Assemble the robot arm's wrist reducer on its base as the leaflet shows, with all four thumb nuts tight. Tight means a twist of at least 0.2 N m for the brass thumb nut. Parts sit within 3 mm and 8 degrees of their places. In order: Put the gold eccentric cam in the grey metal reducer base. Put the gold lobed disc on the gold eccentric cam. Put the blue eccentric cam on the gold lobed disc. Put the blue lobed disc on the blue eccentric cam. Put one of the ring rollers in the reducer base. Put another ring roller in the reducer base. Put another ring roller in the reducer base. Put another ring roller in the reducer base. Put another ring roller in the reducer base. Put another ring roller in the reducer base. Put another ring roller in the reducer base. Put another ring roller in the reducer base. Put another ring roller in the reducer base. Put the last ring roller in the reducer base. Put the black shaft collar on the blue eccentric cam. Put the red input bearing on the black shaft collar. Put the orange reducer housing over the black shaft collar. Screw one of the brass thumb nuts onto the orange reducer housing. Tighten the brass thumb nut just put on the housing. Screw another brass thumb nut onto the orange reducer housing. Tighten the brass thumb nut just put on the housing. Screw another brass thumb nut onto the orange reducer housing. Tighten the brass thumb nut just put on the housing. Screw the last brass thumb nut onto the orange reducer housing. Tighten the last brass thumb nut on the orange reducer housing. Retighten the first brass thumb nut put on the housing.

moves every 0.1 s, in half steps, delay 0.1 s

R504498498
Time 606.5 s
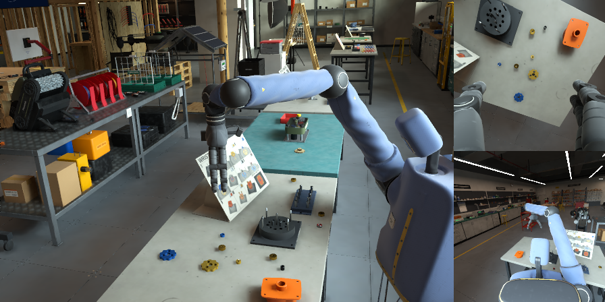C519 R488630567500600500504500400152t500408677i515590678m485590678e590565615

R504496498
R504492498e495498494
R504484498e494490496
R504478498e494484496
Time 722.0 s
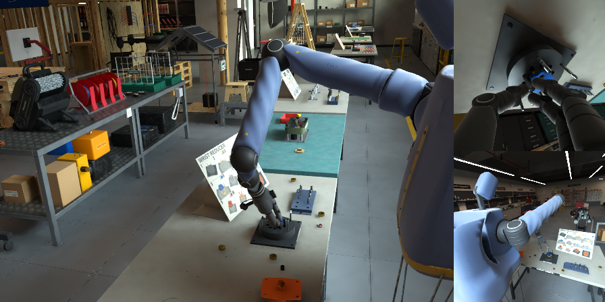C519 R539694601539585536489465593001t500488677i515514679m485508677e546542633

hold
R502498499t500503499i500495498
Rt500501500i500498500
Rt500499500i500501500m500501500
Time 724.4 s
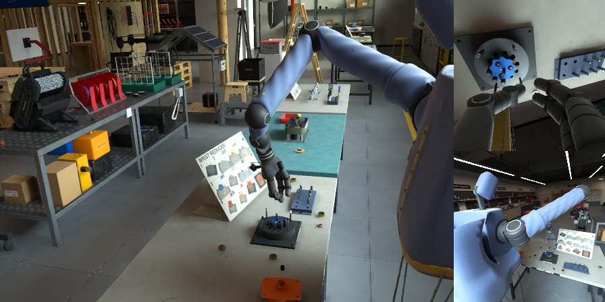C519 R547677622532594509548476584013t500482677i515517678m485517678e588530670

R532504571488560508500e636544579
R533508575487562505500e633550567
R534512581484566499500e634560560
R536516589481572494500
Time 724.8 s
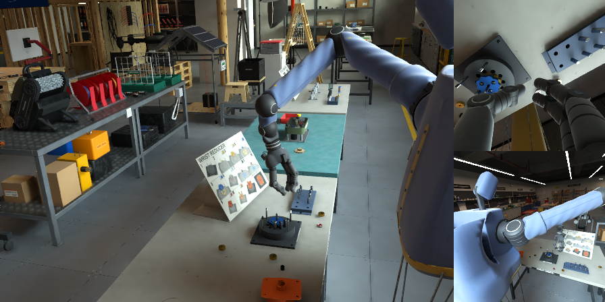C519 R554678638525596487581486556013t500482677i515517678m485517678e618539687

R541522598480576488500
R542530600478578482500
R543536602475578477500e575566520
R540544596475570472500e538552512
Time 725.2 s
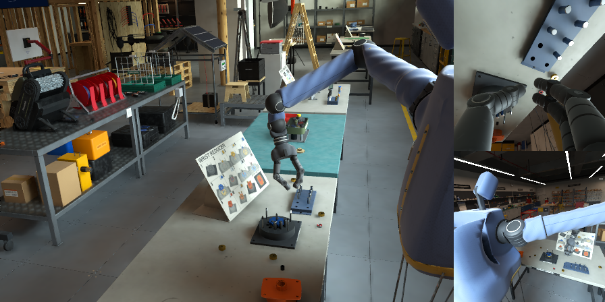C519 R561682655519591464598485514013t500482677i515517678m485517678e645554696

R535550587477562471500e508546507
R526550561484544477500e491546505
R515542535490526485500e487544505
R507524514496512493500e485530501
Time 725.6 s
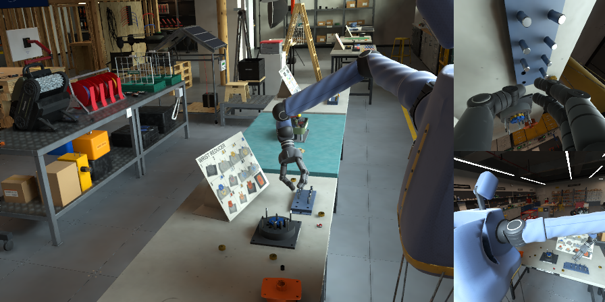C519 R569692675512579440588464471013t500482677i515517678m485517678e650565698

hold
hold
hold
R503504496
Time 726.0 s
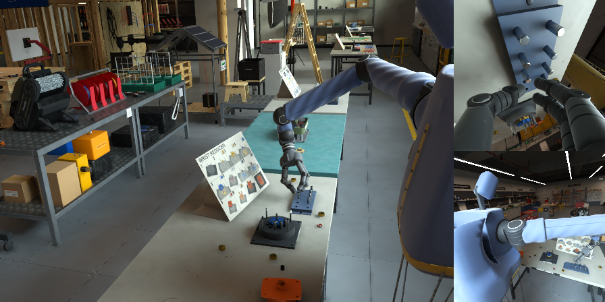C519 R570697678511576436584459465013t500482677i515517678m485517678e650568698

R503512496e488516499
R503516496e488520499
R501516497e486518498
R501512497e487518497
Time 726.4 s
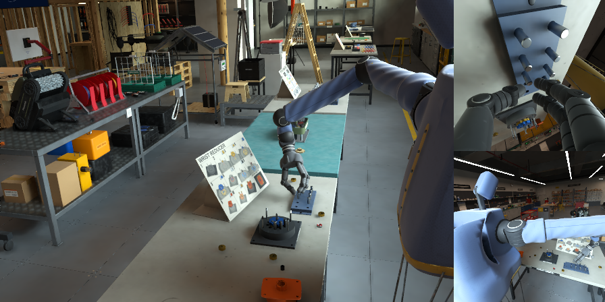C519 R570699678511576436584459465013t500482677i515517678m485517678e650570698

R503506496e493516499
R503500496e495514498
hold
hold
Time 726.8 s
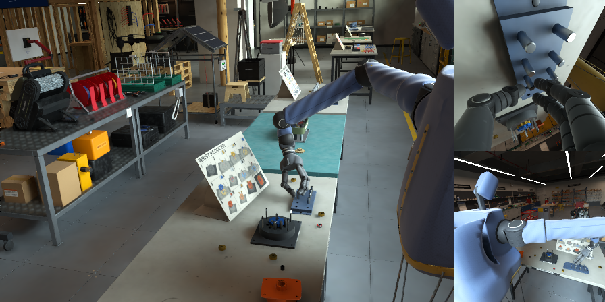C519 R570701678511576436584459465013t500482677i515517678m485517678e650573698

Rt500504500i500496500m500496500
Rt500505500i500495500
Rt500505500i500495500m500495500
Rt500505500i500495500m500495500
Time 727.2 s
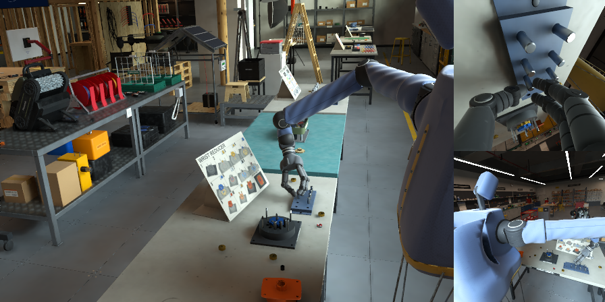C519 R570701678511576436584459465007t500485677i515515678m485514678e650573698

Rt500500499i500500499m500495500
Rt500499499i500500499m500495500
Rt500503499i500496499m500500499
Rt500507498i500494499m500499499
